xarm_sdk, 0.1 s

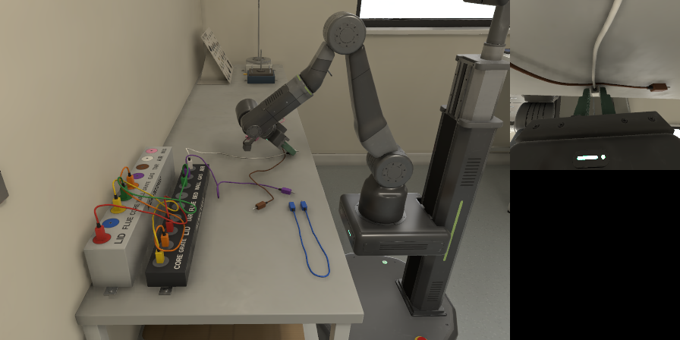R 358 -143 17, -65 -29 -70, 41 -91 0, 18. Base. Camera 494 1053 567, -1 -89 -46, -100 1 0
arm.set_servo_cartesian([357.6, -142.9, 17.2, 179.9, 45.2, 23.9])
arm.set_gripper_position(142)
base.move(0.0, 0.0, 0.0)

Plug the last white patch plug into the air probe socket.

arm.set_servo_cartesian([357.0, -143.0, 18.0, 179.8, 45.2, 23.9])
arm.set_gripper_position(0)
base.move(0.1, 0.0, 0.0)
